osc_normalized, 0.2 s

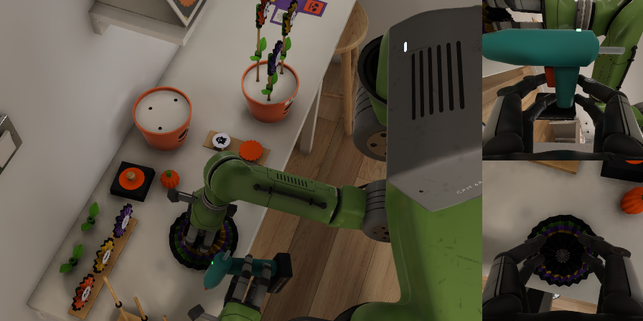R 411 -184 48, 31 3 -95, 10 -99 0, 50, tips 18 -33 147, 18 32 146, -18 39 147, -18 -40 148. L 265 -69 152, -6 -99 -16, -28 -13 95, 40, tips 18 26 146, 18 -30 146, -18 -17 147, -18 26 146. Base. Camera 187 379 1301, 11 -51 -85, -98 -20 -1

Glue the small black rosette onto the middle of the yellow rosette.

[0.000, 0.000, 0.000, 0.000, 0.000, 0.000, -0.06, 0.000, -0.062, 0.021, 0.000, 0.072, 0.019, 0.000, 0.306, 0.106, 0.000, -0.306, 0.106, 0.000, 0.000, 0.000, 0.000, 0.000, 0.000, 0.61, 0.000, 0.000, 0.000, 0.000, 0.000, 0.000, 0.000, 0.000, 0.000, 0.000, 0.000, 0.000, 0.000, 0.000, 0.000]
